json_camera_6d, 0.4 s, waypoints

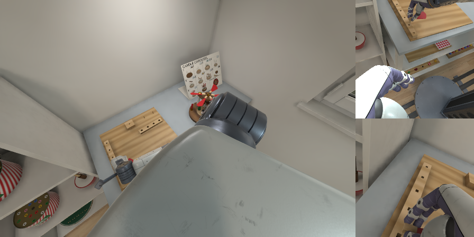R -336 292 670, -25 68 69, -60 -66 44, 8, tips 15 35 124, 24 57 126, 6 58 125, -10 41 58, -21 41 52. L -262 542 248, 68 42 61, 41 47 -78, 96, tips 15 12 123, 21 -106 124, 4 -106 125, -13 -107 122, -28 -104 102. Base. Head -58 55. Camera 1550, 0 -58 -82
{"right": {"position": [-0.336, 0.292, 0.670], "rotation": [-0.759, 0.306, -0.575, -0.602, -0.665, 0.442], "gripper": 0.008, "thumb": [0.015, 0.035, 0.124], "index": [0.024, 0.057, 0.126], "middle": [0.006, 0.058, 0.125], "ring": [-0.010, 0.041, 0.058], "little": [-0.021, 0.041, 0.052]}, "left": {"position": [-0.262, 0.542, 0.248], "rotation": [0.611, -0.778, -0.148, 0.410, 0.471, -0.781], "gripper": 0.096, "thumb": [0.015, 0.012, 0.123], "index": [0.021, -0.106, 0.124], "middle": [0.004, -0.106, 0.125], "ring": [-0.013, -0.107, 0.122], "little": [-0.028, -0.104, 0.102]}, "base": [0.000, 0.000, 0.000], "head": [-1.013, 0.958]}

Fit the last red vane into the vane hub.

{"right": {"position": [-0.296, 0.202, 0.675], "rotation": [-0.698, 0.370, -0.613, -0.681, -0.609, 0.407], "gripper": 0.000, "thumb": [0.017, 0.046, 0.121], "index": [0.023, 0.050, 0.124], "middle": [0.006, 0.053, 0.123], "ring": [-0.011, 0.042, 0.057], "little": [-0.021, 0.042, 0.050]}, "left": {"position": [-0.262, 0.541, 0.248], "rotation": [0.611, -0.778, -0.148, 0.410, 0.471, -0.781], "gripper": 0.096, "thumb": [0.015, 0.012, 0.123], "index": [0.021, -0.106, 0.124], "middle": [0.004, -0.106, 0.125], "ring": [-0.013, -0.107, 0.122], "little": [-0.028, -0.104, 0.102]}, "base": [0.000, 0.000, 0.000], "head": [-1.011, 0.958]}
